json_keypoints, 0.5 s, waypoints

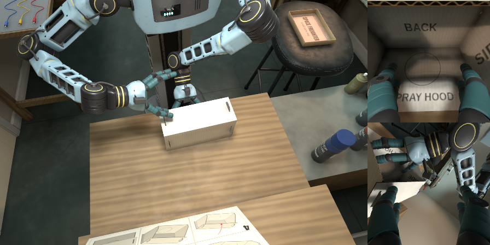R 365 -134 206, -1 93 -36, -55 30 78, 112, tips 18 -66 132, 19 66 131, -19 66 131, -19 -66 131. L 378 -67 27, 76 -10 -64, -12 -99 0, 112, tips 19 66 131, 19 -66 131, -19 -66 131, -19 67 131. Base. Camera 785 -223 801, -45 15 -88, 33 94 -1
{"right": {"points": [366.5, -245.4, 249.5, 400.7, -153.3, 154.2, 328.9, -114.1, 257.4], "thumb": [18.5, -66.0, 131.9], "index": [18.6, 65.9, 131.1], "middle": [-18.6, 66.2, 131.4], "ring": [-18.6, -66.0, 131.4]}, "left": {"points": [287.0, -55.6, 103.4, 370.3, -132.4, 26.6, 386.7, -1.7, 26.6], "thumb": [18.6, 66.4, 131.3], "index": [18.6, -66.0, 131.4], "middle": [-18.6, -66.2, 130.8], "ring": [-18.6, 66.5, 130.9]}, "base": [0.0, 0.0, 0.000]}

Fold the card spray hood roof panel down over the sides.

{"right": {"points": [365.7, -245.9, 241.3, 400.0, -153.8, 146.0, 328.1, -114.5, 249.1], "thumb": [19.7, -66.6, 130.7], "index": [18.6, 65.5, 131.4], "middle": [-18.6, 65.4, 131.3], "ring": [-18.6, -65.3, 131.3]}, "left": {"points": [287.6, -55.7, 98.2, 370.6, -132.4, 21.1, 387.1, -1.7, 21.2], "middle": [-18.6, -59.3, 133.2], "ring": [-18.6, 62.5, 131.9]}, "base": [-0.1, 0.1, 0.000]}
